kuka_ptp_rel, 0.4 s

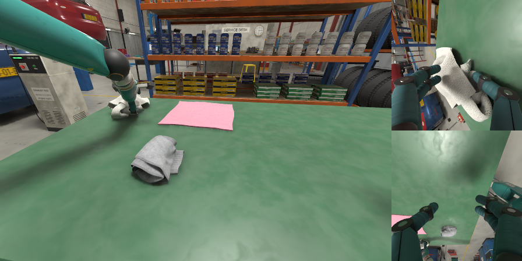R joints 72 94 -62 113 113 -74 -147, 392 -314 988, -1 30 -96, -100 -2 0, 70, tips 0 -44 145, 12 43 147, -12 43 147. L joints 86 43 -97 55 -136 40 -96, 760 307 875, 74 23 -63, -60 -18 -78, 59, tips 0 39 146, 12 -38 146, -12 -38 146. Torso joints 478. Base. Head 6 29. Camera 199 9 1059, 87 9 -48, 10 -99 0

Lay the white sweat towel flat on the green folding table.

R: GRIP(70.0)
L: PTP_REL {A1 -0.85, A2 1.36, A3 -0.12, A4 1.44, A5 -4.52, A6 -0.53, A7 3.49}
L: GRIP(60.0)
